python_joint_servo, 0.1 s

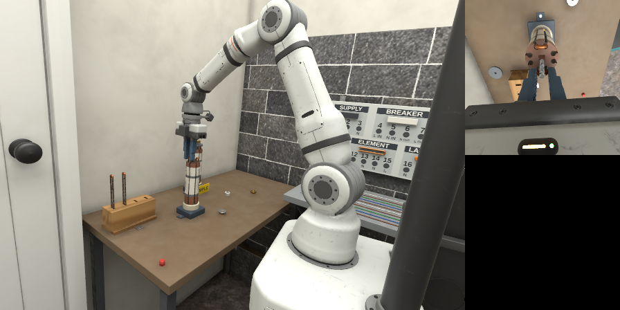R joints 15 22 102 2 56 -97, 555 -129 231, 0 2 -100, -99 16 0, 17. Torso joints 449. Base. Camera 42 585 450, 42 -88 -23, -89 -45 9
arm.servo_j([0.265, 0.389, 1.788, 0.027, 0.971, -1.689])
arm.gripper.move(0.017)
torso.move(0.449)
base.move(0.000, 0.000, 0.000)

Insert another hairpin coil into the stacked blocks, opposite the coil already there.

arm.servo_j([0.266, 0.396, 1.798, 0.027, 0.952, -1.690])
arm.gripper.move(0.011)
